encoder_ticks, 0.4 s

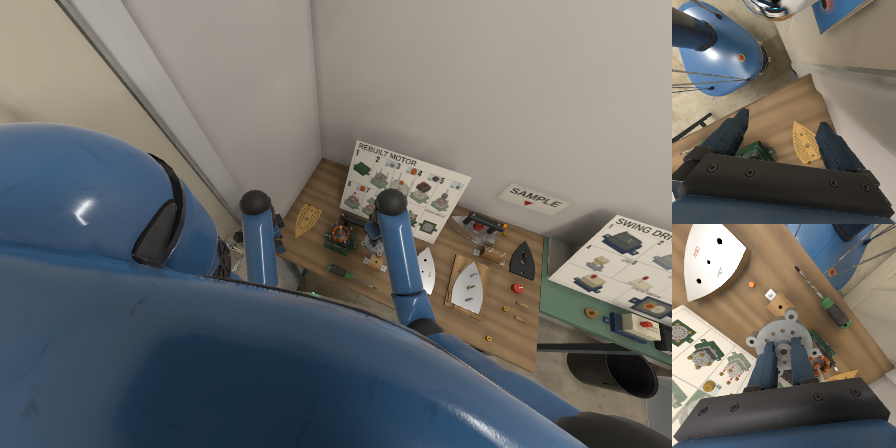R joints -36 13 101 0 -114 -19, 424 31 187, 0 0 -100, -82 57 0, 22. L joints 32 -14 125 0 -111 -70, 299 351 157, 1 0 -100, 61 79 0, 94. Torso joints 817. Base. Camera 88 26 903, 41 19 -89, 42 -91 0
1641,2198,3193,2046,751,1829,22,2413,1885,3475,2051,787,1256,94,817,0,0,2048

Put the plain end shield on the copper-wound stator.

1536,2351,2983,2048,810,1818,11,2413,1885,3474,2052,787,1256,94,817,0,0,2048
